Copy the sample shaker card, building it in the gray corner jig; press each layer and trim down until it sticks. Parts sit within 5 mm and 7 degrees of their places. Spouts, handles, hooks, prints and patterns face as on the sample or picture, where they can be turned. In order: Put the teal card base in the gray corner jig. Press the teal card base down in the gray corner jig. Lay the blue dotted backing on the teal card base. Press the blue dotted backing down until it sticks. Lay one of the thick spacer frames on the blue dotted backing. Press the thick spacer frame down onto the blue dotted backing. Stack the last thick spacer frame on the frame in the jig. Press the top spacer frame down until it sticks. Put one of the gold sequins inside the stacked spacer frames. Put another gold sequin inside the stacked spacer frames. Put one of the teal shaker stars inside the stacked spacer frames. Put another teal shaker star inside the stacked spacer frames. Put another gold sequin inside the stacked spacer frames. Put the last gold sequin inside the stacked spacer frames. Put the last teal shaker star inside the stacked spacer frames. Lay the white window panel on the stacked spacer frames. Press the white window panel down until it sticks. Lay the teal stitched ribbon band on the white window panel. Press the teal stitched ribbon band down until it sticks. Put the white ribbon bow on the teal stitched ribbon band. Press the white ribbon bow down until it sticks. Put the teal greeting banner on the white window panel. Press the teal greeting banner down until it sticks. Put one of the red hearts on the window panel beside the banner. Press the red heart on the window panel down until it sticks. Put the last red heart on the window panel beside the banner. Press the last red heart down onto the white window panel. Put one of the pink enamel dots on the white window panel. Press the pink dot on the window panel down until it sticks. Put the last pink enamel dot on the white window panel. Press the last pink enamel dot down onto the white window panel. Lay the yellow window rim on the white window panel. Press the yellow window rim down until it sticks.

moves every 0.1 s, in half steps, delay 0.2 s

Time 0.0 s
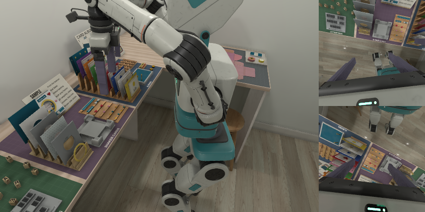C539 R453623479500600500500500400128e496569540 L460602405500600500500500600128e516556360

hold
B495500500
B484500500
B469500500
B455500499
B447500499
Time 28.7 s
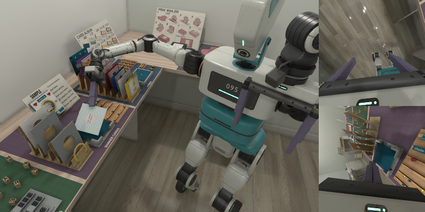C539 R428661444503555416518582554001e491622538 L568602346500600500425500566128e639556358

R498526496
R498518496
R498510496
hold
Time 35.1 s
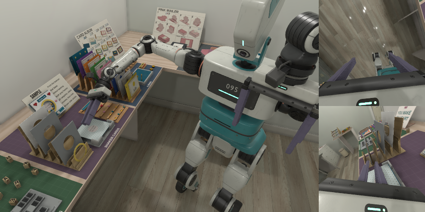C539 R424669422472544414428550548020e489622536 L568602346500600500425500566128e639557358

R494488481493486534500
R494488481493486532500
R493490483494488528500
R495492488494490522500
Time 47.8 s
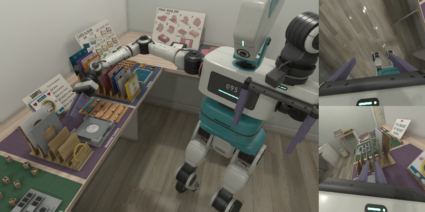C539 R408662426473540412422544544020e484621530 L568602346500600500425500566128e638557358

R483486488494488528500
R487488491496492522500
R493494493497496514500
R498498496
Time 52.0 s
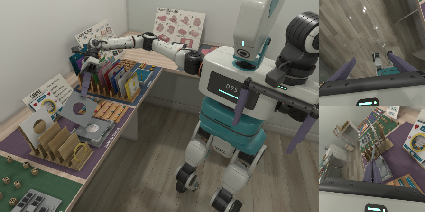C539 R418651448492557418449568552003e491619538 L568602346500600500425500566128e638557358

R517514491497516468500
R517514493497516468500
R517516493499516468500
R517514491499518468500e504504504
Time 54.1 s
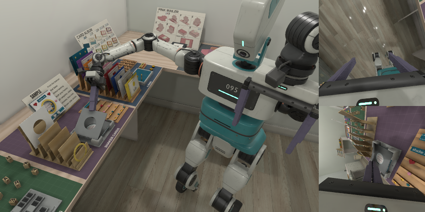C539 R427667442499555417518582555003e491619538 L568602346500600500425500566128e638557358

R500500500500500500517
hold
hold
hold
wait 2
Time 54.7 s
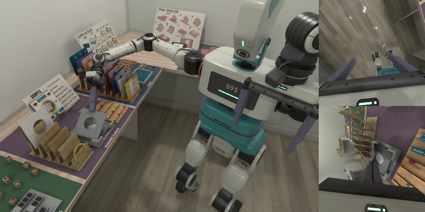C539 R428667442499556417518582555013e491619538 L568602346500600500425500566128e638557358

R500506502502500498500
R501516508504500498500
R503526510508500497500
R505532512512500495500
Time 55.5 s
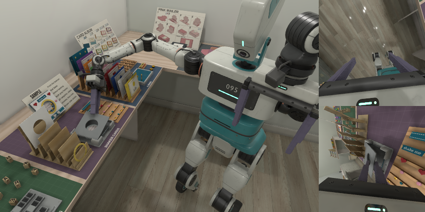C539 R429675445502563423521575562020e490619537 L568602346500600500425500566128e638557358

R502520504508500499500
R501514506
R503510508
R505508512
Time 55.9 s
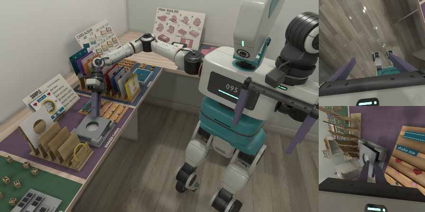C539 R429680447503568427522571567020e489620536 L568602346500600500425500566128e638557358

R505504510
R503498506
R508490503504500496500
R516482497514500495500
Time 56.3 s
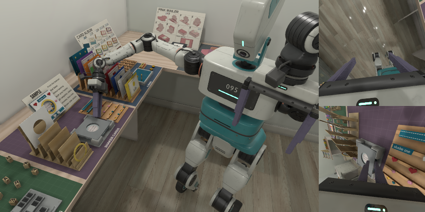C539 R430681449503568427522571567020e490619537 L568602346500600500425500566128e638557358

R512484481519500494500
R496492455516500495500
R486500451510500497500
R491504469504500498500
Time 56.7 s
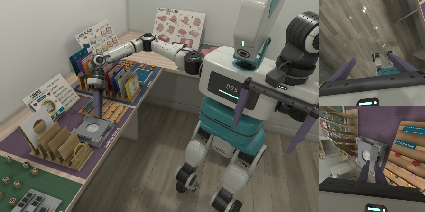C539 R432678446505575434525563574020e489619536 L568602346500600500425500566128e638557358

R497502490
R498500498500500500500
hold
R500500500
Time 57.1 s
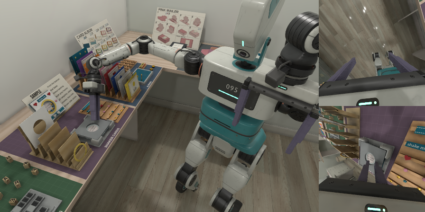C539 R430679440506577437525560576020e484621530 L568602346500600500425500566128e638557358

hold
R500502500
R500506500
R500512500
R500516502
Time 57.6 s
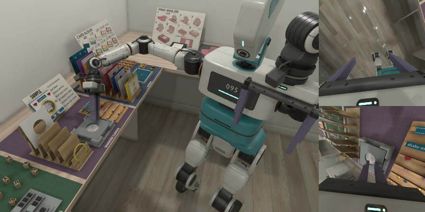C539 R430679440506577437525560576020e484621530 L568602346500600500425500566128e638557358

R500514502
hold
R500512500
hold
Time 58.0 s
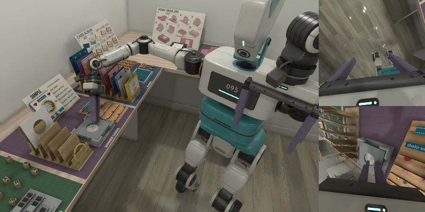C539 R430680440506577436525561575019e484621530 L568602346500600500425500566128e638557358

hold
R500498500
R502488502502498500500
R506488505504490504500
R511492507507480509500
R517498512509472511500
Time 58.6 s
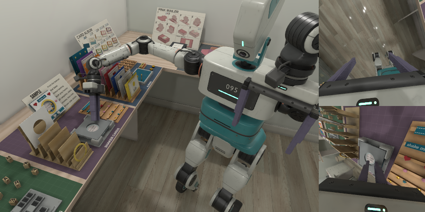C539 R430679441507578437524560576020e484621530 L567602346500600500425500566128e638557358

R519500514511470511500
R519500514511468511500
R521500514513466513500
R519500514513468513500
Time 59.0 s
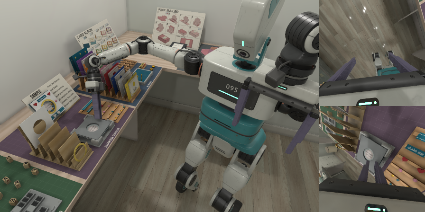C539 R434678443512583445502555583020e483621529 L568602346500600500425500566128e638557358

R519500514511468513500
R519500514511468513500
R521500514511468511500
R521500514511468511500
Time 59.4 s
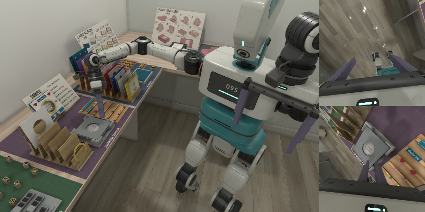C539 R438679446516589456476546585020e482621528 L568602346500600500425500566128e638557358

R519500514513468513500
R519500514513468513500
R519500514511468513500
R519502516511468511500
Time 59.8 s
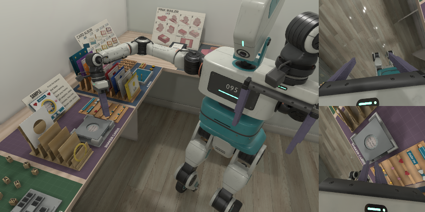C539 R443678449516594469451535580020e481621527 L568602346500600500425500566128e638557358

R519502516511468511500
R517504512511466513500
R515506511513466513500
R515510509513468513500
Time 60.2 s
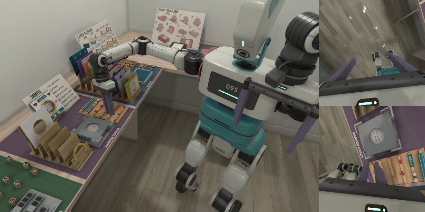C539 R447679452513597481430523567020e481621526 L568602346500600500425500566128e638557358

R513514509511468511500
R511518507511468511500
R509520507511470511500
R508518505509474511500
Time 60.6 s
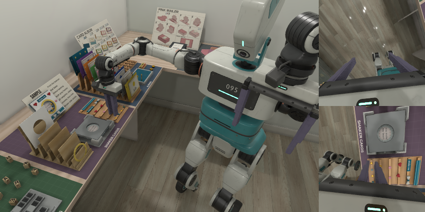C539 R450681455507599492413510549020e481621526 L568602346500600500425500566128e638557358

R506514505507480509500
R502508502504488504500
R500504500502494502500
hold
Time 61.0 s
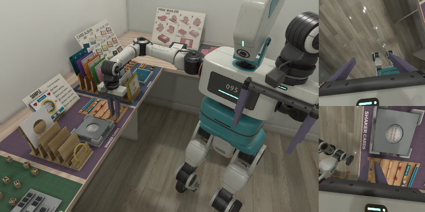C539 R451685456500600499406500533020e480621525 L568602346500600500425500566128e638557358

hold
hold
R500514500
R500524500500500500489
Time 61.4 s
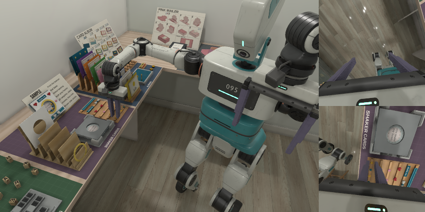C539 R451685456500600500405500531020e480621525 L568602346500600500425500566128e638557358

R500518502
hold
R500500500
hold
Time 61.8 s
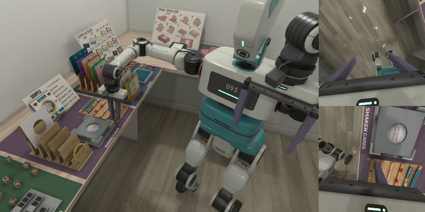C539 R451689456500600500405500531020e480622525 L567602346500600500425500566128e638557358

hold
R500496498
R498480496500500500497
R491462491
R470460471
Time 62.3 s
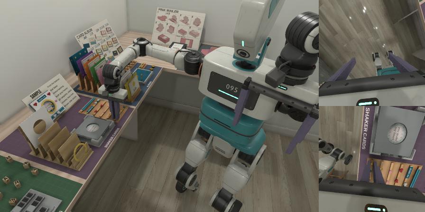C539 R451688456500600500405500531011e480622525 L568602346500600500425500566128e638557358

R450470448
R440484433
R434496428
R432502428
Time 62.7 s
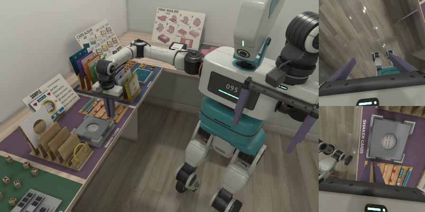C539 R445681449500600500405500532010e476622517 L568602346500600500425500566128e638557358

R436506432
R452514450
R469522469
R483516486
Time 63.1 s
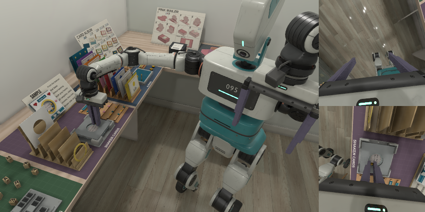C539 R431680434501600500405501532010e469625497 L568602346500600500425500566128e638557358

hold
hold
hold
R500502500500500500510
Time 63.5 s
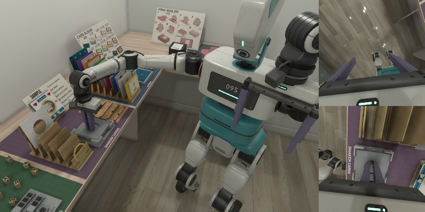C539 R427683430500600500405500531010e468626491 L568602346500600500425500566128e638557358

hold
hold
hold
hold
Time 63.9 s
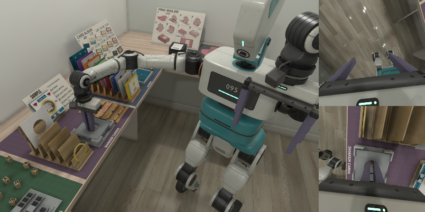C539 R427684430500600500405500531010e468626492 L568602346500600500425500566128e638557358

hold
R502498502
R507488513
R514478527
R524482552
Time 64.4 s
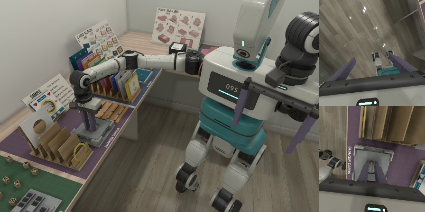C539 R427683430500600500405500531020e468626492 L568602346500600500425500566128e638557358

R536492573
R541498584
R541500586
R541506584
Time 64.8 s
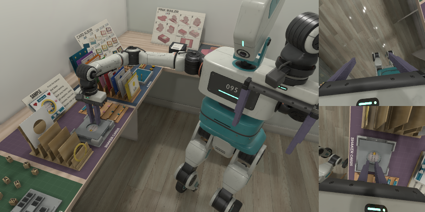C539 R432680440499600500405499531020e471624504 L568602346500600500425500566128e638557358

R538512576
R527520555
R516524529
R507518513
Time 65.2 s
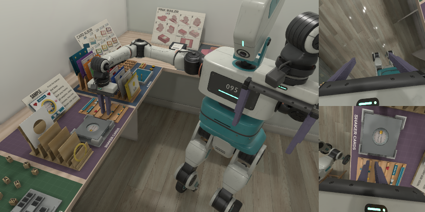C539 R441681458499600500405499531020e479622523 L568602346500600500425500566128e638557358

R501508506
hold
hold
hold
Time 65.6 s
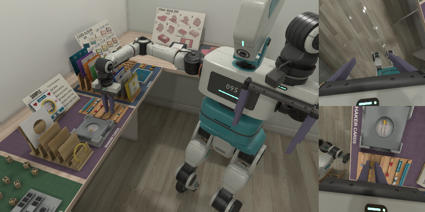C539 R443685463500600500405500531020e482621527 L568602346500600500425500566128e638557358

R500514498
R500524498500500500488
R500518500
hold
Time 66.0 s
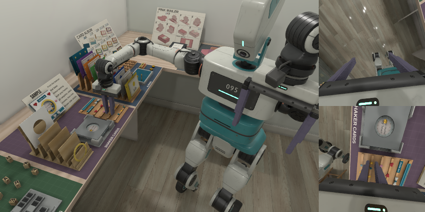C539 R443687463500600500405500531020e482621527 L568602346500600500425500566128e638557358

hold
hold
hold
R500498500
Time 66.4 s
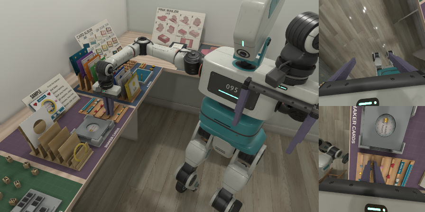C539 R443688463500600500405500531011e482621527 L568602346500600500425500566128e638557358

R498480498
R493462489
R479460464
R463470439e459508436
R453484422e455504416
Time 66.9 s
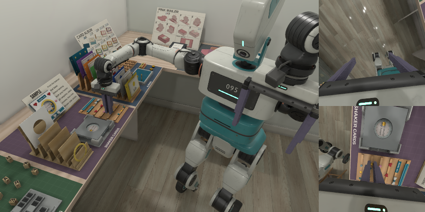C539 R442683461500600500405500532011e481621526 L568602346500600500425500566128e638557358

R447494417
R449502417
R451506421
R463514441
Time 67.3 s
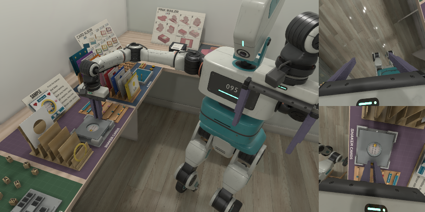C539 R431680444501600500405501531011e472623509 L568602346500600500425500566128e638557358

R477522464
R489518485
hold
hold
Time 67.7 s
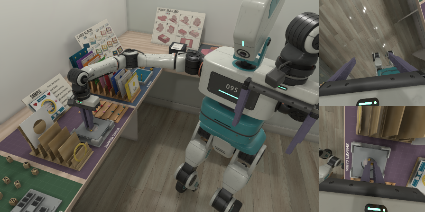C539 R424683433501600500405501531011e468624493 L568602346500600500425500566128e638557358

hold
R500500500500500500509
hold
hold
hold
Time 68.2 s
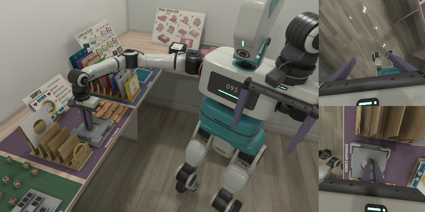C539 R424683432500600500405500531011e468625493 L568602346500600500425500566128e638557358

hold
hold
R505494506
R518482520
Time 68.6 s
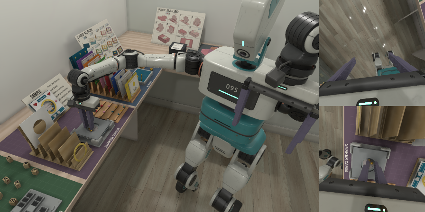C539 R424683432500600500405500531020e468625493 L568602346500600500425500566128e638557358

R537478539
R557488559500502500500
R570498572
R574500577
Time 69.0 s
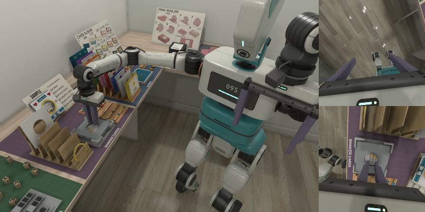C539 R430680439500600500405499532020e469624499 L568602346500600500425500566128e638557358

R574502577500502498500
R572506574
R561514563
R541524540
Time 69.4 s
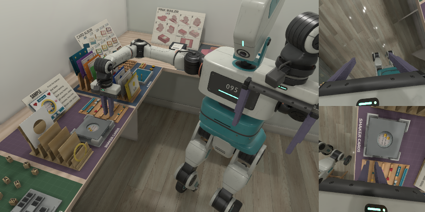C539 R446680455499600500406499533020e477622520 L568602346500600500425500566128e638557358

R520524520
R509516509
R504506504
hold
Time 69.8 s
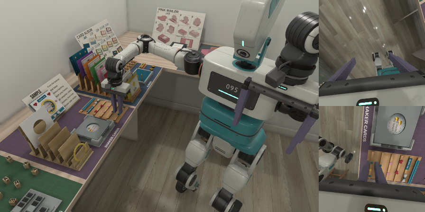C539 R453685463500600500406500533020e485620531 L568602346500600500425500566128e638557358

hold
hold
R500512500
R500522500500500500489
R500518500
